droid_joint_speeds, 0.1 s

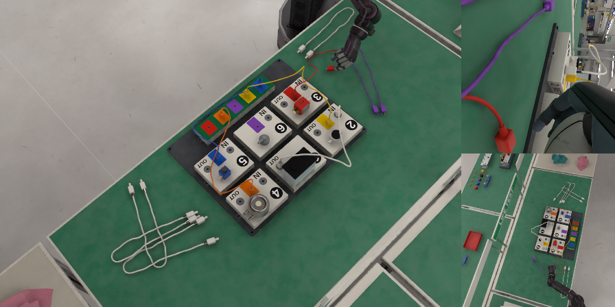R joints 1 48 20 58 -13 -66 22, 245 -714 42, -62 -39 -68, 53 -85 0, 16, tips 12 19 104, 12 60 105, 5 37 62, -8 34 55, -18 33 50. Torso joints 734. Base. Camera 467 -1788 1486, -24 37 -90, 89 46 -5

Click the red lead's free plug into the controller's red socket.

[0.23, -0.03, -0.16, -0.52, -0.17, 0.25, 0.12, 0.80, 0.000, 0.000, 0.000, 0.000, 0.000, 0.000, 0.000, 0.000, 0.000, 0.000, 0.000, 0.000, 0.000, 0.000, 0.000, 0.000, 0.000, 0.000, 0.00]
